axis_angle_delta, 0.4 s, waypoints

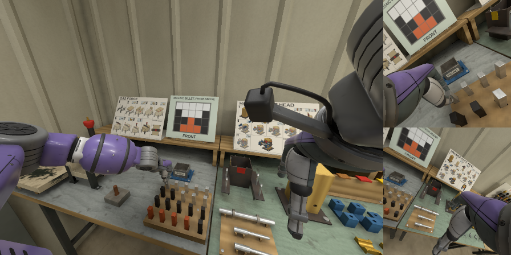R 408 -18 1103, 0 0 -100, 100 0 0, 96, tips 15 -12 123, 21 106 124, 4 106 125, -13 107 122. L 557 386 836, 4 1 -100, -95 -29 -5, 4, tips 15 -34 125, 15 -61 126, 6 -44 75, -10 -40 66. Base. Camera 187 45 1280, 82 46 -34, 49 -87 0

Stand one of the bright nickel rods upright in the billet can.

right position: 0.0 0.0 0.0; thumb: 0.0 0.0 0.0
left position: 0.0 0.0 2.0; gripper: 0.0; thumb: 0.3 -2.9 -1.4; index: 0.5 2.6 -1.2; middle: 0.0 0.0 -0.4; ring: 0.0 0.0 -0.4
base: 0.0 0.0 0.0
